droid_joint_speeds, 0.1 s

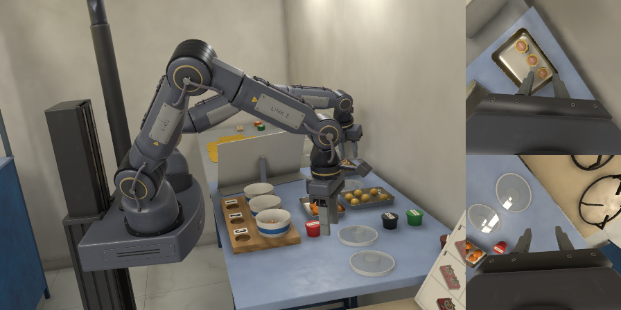R joints 12 32 2 90 -25 57 33, 502 -318 991, 1 0 -100, -50 -86 -1, 49. L joints 3 73 -29 28 -2 67 45, 714 365 928, 14 20 -97, 82 -58 0, 38. Torso joints 576. Base. Camera 329 -1271 1472, -3 96 -29, 99 0 -11

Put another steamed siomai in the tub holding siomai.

[0.00, 0.00, 0.00, 0.00, 0.00, 0.00, 0.00, 0.55, 0.00, 0.00, 0.00, 0.00, 0.00, 0.00, 0.00, 0.65, 0.000, 0.000, 0.000, 0.00]
